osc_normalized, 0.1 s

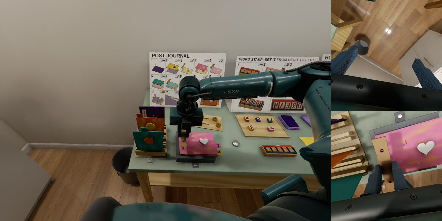R 404 -226 106, 1 -1 -100, -41 -91 0, 21. L 321 329 415, 0 0 -100, 0 100 0, 110. Base. Head -22 42. Camera 107 -31 541, 69 -28 -67, -37 -93 0

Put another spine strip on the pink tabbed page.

[0.000, 0.000, -0.014, 0.000, 0.000, 0.014, 1.00, 0.000, 0.000, 0.000, 0.000, 0.000, 0.000, -1.00, 0.000, 0.000, 0.000, 0.000, 0.000]
